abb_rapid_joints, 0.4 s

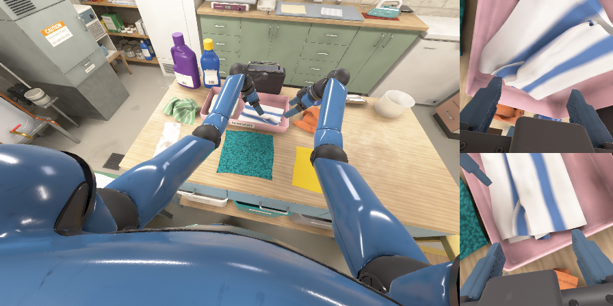R joints 4 55 57 32 -103 -70, 735 -151 108, 13 51 -85, 97 -25 0, 88. L joints -10 55 52 27 -90 125, 747 1 86, 19 -49 -85, 94 35 0, 86. Torso joints 627. Base. Camera 98 14 638, 52 11 -85, 21 -98 0
T_ROB_R: MoveAbsJ [4.4,55.2,56.9,32.0,-103.5,-69.7], vmax, fine, tool0;
T_ROB_R: g_MoveTo 87.7;
T_ROB_L: MoveAbsJ [-9.6,55.4,52.3,26.8,-90.2,124.6], vmax, fine, tool0;
T_ROB_L: g_MoveTo 85.6;
Set_torso [626.6];
Set_base [0.0,0.0,0.0];

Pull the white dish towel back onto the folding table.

T_ROB_L: MoveAbsJ [-4.3,54.3,56.4,28.5,-95.3,121.5], vmax, fine, tool0;
Set_base [-0.1,0.0,0.0];
